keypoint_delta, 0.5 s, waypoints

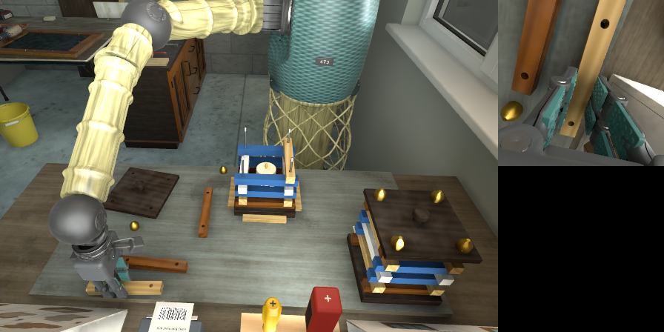R -292 649 330, 0 100 0, 0 0 -100, 21. Base. Camera 1514, 0 67 74, 100 0 0

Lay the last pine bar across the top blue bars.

R522403524505499478496499521 B500500500
